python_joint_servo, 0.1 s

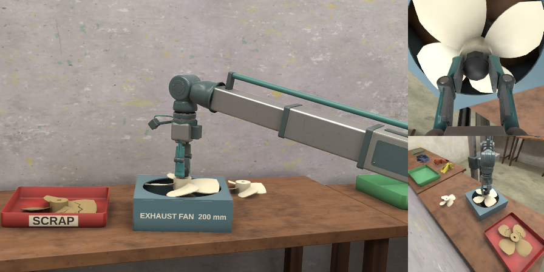R joints 53 100 187 187 0 -100 168, 549 -652 136, 0 0 -100, -65 -76 0, 34. Torso joints 565. Base. Camera 1110 935 524, -36 -92 -17, -93 36 4
arm.servo_j([0.918, 1.750, 0.187, 0.187, 0.001, -1.749, 2.928])
arm.gripper.move(0.034)
torso.move(0.565)
base.move(0.000, 0.000, 0.000)

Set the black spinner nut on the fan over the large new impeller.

arm.servo_j([0.917, 1.748, 0.186, 0.187, 0.001, -1.747, 2.929])
arm.gripper.move(0.046)
